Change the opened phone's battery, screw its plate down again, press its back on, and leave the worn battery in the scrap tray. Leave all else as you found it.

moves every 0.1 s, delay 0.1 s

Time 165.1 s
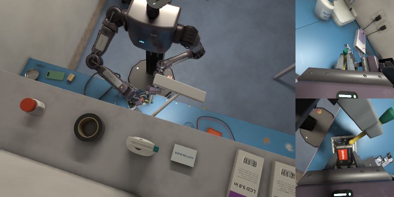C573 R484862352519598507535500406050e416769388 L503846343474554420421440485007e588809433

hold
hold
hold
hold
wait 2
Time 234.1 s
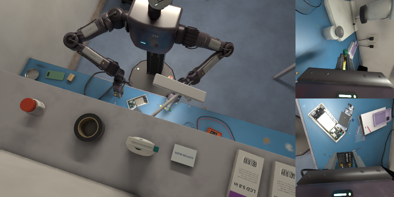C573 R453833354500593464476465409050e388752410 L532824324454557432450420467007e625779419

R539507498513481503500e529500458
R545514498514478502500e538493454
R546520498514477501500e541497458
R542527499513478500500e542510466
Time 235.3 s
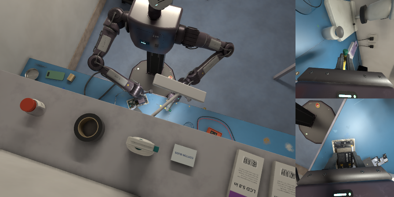C573 R487858352509600503534500406050e421760382 L532824324454557432450420467007e625779419

hold
hold
hold
hold
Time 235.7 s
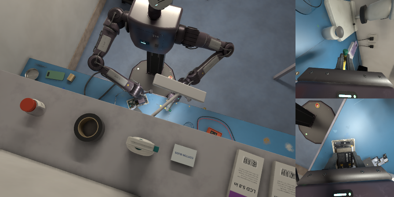C573 R487858352509600503534500406050e421760382 L532824324454557432450420467007e625779419

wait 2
R500499501
R501501502
R501502502
R501503503
R502504503500499501500
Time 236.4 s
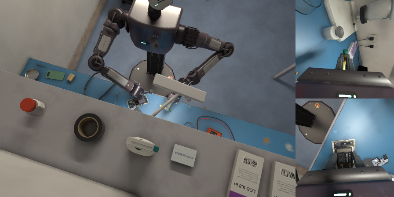C573 R487859352509600503534500406050e421761382 L532824324454557432450420467007e625779419

R501504502
R500502501499500500500
hold
hold
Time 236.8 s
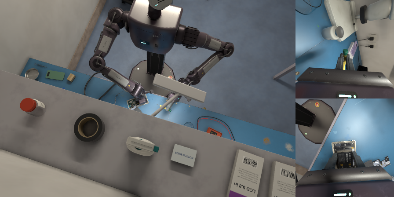C573 R488861353508600503535500406050e422762382 L532824324454557432450420467007e625779419

hold
hold
hold
hold
hold
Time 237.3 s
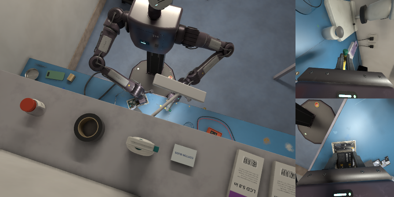C573 R488861353508600503535500406050e422762382 L532824324454557432450420467007e625779419

hold
hold
R499500502
R499500502501500499500
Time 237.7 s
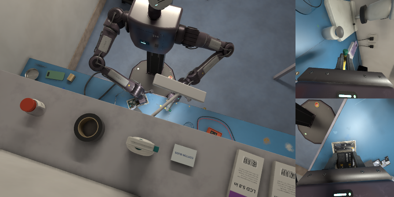C573 R488861353508600503535500406050e422762382 L532824324454557432450420467007e625779419

hold
R499500501
R500501501500499500500
R500502501
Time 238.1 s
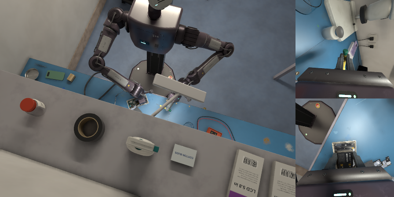C573 R488861353509600504535500406050e422762382 L532824324454557432450420467007e625779419

hold
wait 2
R499499502500500500510
hold
hold
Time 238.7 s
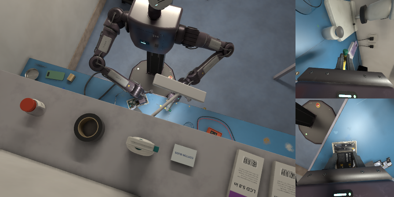C573 R488862353509600504536501407050e422762382 L532824324454557432450420467007e625779419

hold
hold
hold
hold
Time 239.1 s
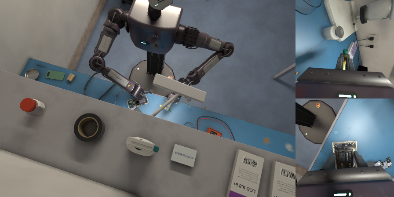C573 R488862353509600504536501407060e422762382 L532824324454557432450420467007e625779419

R499496501
R499492501
R500490501
R500491501
R499494501
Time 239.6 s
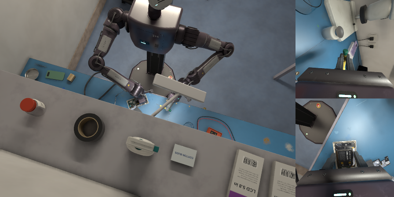C573 R488858353509600504536501407060e421761382 L532824324454557432450420467007e625779419

hold
hold
hold
hold
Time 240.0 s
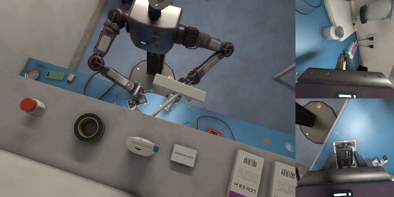C573 R488858353509600504536501407060e421760382 L532824324454557432450420467007e625779419

hold
hold
hold
hold
hold
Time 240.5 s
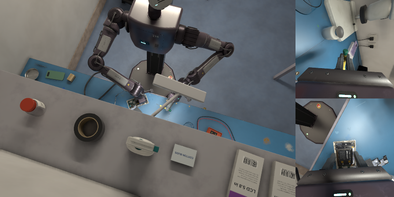C573 R488858353509600504536501407060e421760382 L532824324454557432450420467007e625779419

hold
hold
hold
hold
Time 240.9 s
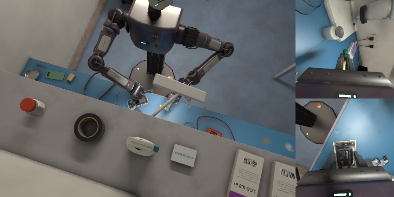C573 R488858353509600504536501407060e421760382 L532824324454557432450420467007e625779419

hold
hold
hold
hold
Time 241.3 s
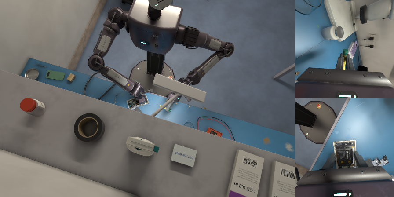C573 R488858353509600504536501407060e421760382 L532824324454557432450420467007e625779419

hold
hold
hold
hold
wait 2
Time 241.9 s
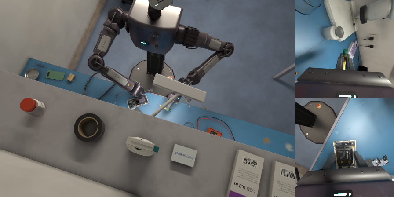C573 R488858353509600504536501407060e421760382 L532824324454557432450420467007e625779419

hold
hold
hold
hold
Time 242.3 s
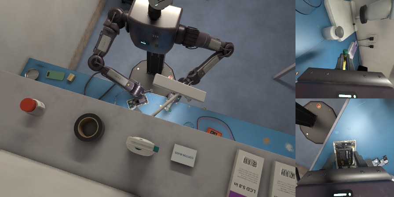C573 R488858353509600504536501407060e421760382 L532824324454557432450420467007e625779419

hold
R499499499499495500503
R498499496499489500500
R496499492498480500500
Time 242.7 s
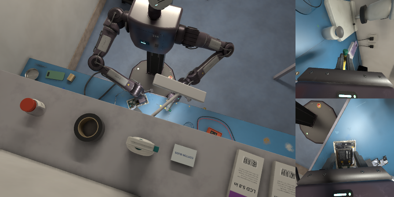C573 R487857352509600504543500410060e422759381 L532824324454557432450420467007e625779419

R494499489498471501500
R494498487498467501500e510484493
R494498487498465501500e513485492
R493498486498464501500e513485493
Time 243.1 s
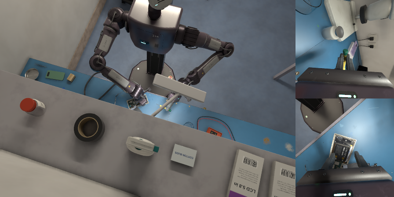C573 R485857347506600504576499435063e426754379 L532824324454557432450420467007e625779419

R492498486498463500500
R492498486498463500500
R493499486499463501500
R493499486499463501500
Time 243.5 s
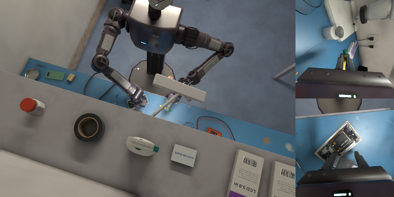C573 R482857341502600504599498485063e431748376 L532824324454557432450420467007e625779419

R493499487499464501500
R493499487500464501500
R493500486500464500500
R494502488500468500500
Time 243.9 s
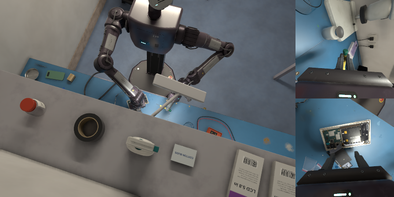C573 R480857334498600505592500540063e438744374 L532824324454557432450420467007e625779419

R495504491500474501500e510507499
R496506494500483501500e505513501
R497506498500491500500e504510499
R499503500e503506499
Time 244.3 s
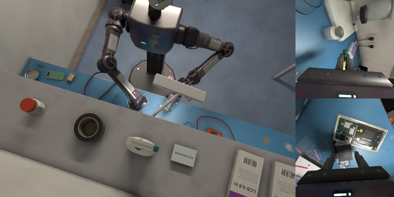C573 R478859330496600504572500569063e441747374 L532824324454557432450420467007e625779419

R500500501500499500500
hold
hold
hold
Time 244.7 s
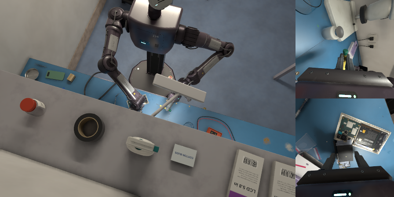C573 R478860330496600504572500570063e441747374 L532824324454557432450420467007e625778419

hold
hold
hold
hold
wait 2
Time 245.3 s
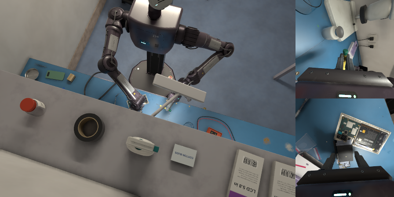C573 R478860330496600504572500570063e441747374 L532824324454557432450420467007e625778419

hold
hold
hold
hold
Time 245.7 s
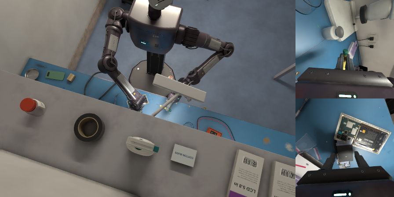C573 R478860330496600504572500570063e441747374 L532824324454557432450420467007e625778419

R500502502500500499500
R500505502500499499500
R500505502500499499500
R501505501
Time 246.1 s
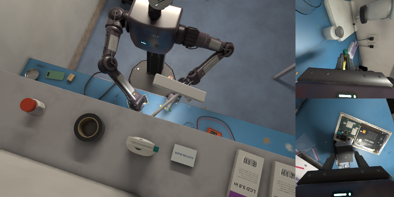C573 R478862330497600505571499570063e441749374 L532824324454557432450420467007e625778419

R500504501500500499500
R499502502
R499501502
hold
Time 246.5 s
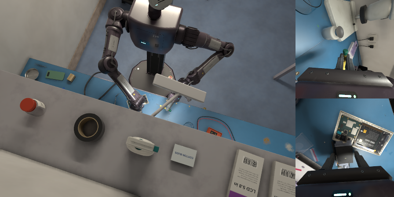C573 R478863330498600505571498570063e441750374 L532824324454557432450420467007e625778419

hold
hold
R499499501499500500497
hold
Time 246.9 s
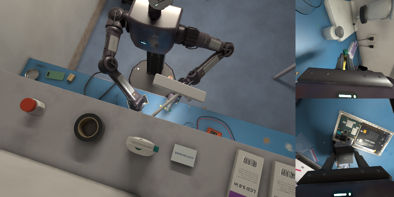C573 R478863330498600504571498570063e441750374 L532824324454557432450420467007e625778419

hold
R500499501500500500497
hold
R499499501500500500497
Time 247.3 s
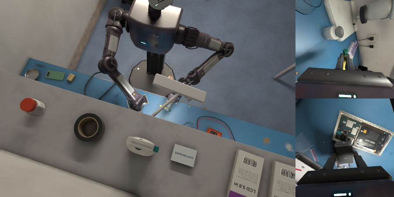C573 R479863330498600504571498570054e441750374 L532824324454557432450420467007e625778419

hold
R499499501500500500497
hold
R500500502500500500497
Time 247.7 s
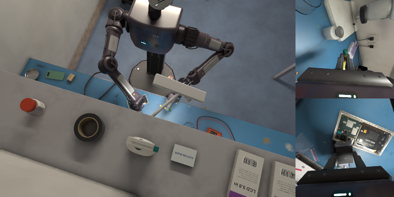C573 R478863330498600504571498570052e441750374 L532824324454557432450420467007e625778419

hold
hold
hold
R499498501
R499496501
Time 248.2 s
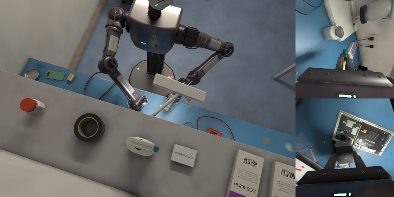C573 R478863330498600504571498570052e441749374 L532824324454557432450420467007e625778419

R499492501
R500490502
R500490502500502500500
R500491503500506500500
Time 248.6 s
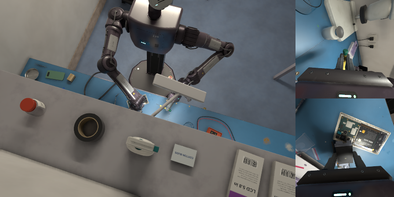C573 R479859330498600504572498569052e440747374 L532824324454557432450420467007e625778419

R500494505500511500500
R500497507500514500500
R501499508500517500500
R501500508500518500500
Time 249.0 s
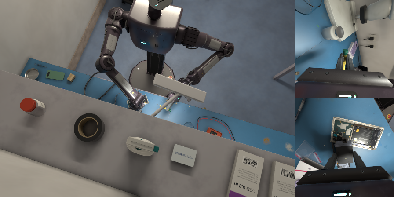C573 R479858332499600505585498553052e436748375 L532824324454557432450420467007e625778419

R501499508500518500500
R501499508500519500500
R501500508500519500500
R501500508500518500500
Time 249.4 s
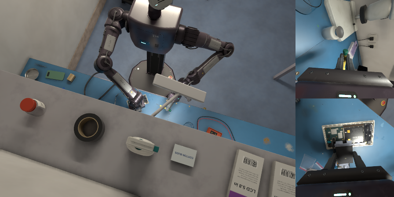C573 R480858336500600505596498527052e433750376 L532824324454557432450420467007e625778419

R501499508500518500500
R501499508500518500500
R500499508500518500500
R501499508500518500500
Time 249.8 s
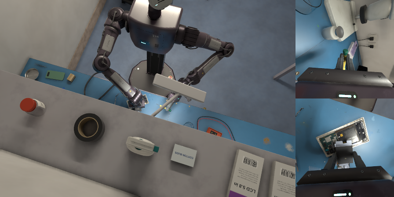C573 R480858338501600505600499499052e430753377 L532824324454557432450420467007e625778419

R501499508500519500500
R501500508500519500500
R501500508500518500500
R501499508500518501500
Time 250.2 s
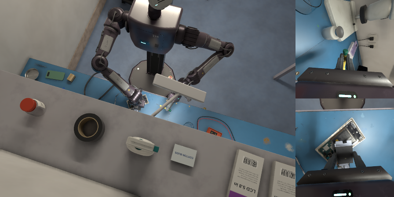C573 R481858342503600504594499467052e426756379 L532824324454557432450420467007e625778419

R501499508500518500500
R501499508500518500500
R500499508500518500500
R501500508500518500500
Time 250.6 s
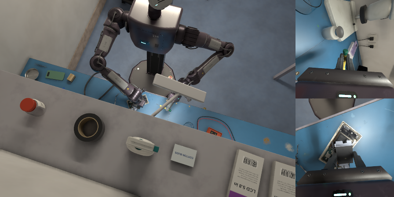C573 R481858345503600504582499442052e424758380 L532824324454557432450420467007e625778419

R501500507500519500500
R501499508500518500500e497503502
R501499508500518500500
R501499508500518500500
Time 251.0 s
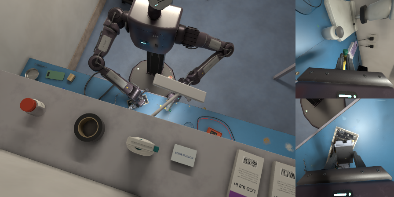C573 R482858348504600503565499424052e421760382 L532824324454557432450420467007e625778419

R500500508500519500500
R501500507500518500500
R501500507500516500500
R501501506500513500500
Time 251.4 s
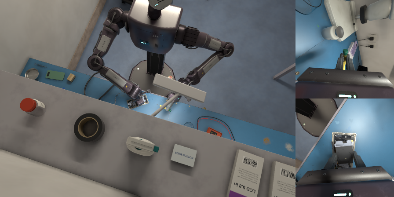C573 R483858350505600502542500409052e419763384 L532824324454557432450420467007e625778419

R500504504500508501500
R499506503500504500500
R499505502500502500500
R499503501
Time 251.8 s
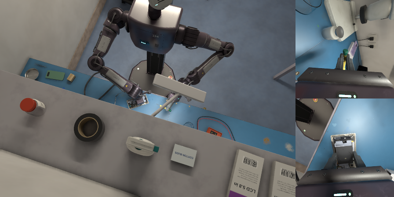C573 R483860351504600501534500406052e420765384 L532824324454557432450420467007e625778419

hold
hold
hold
hold
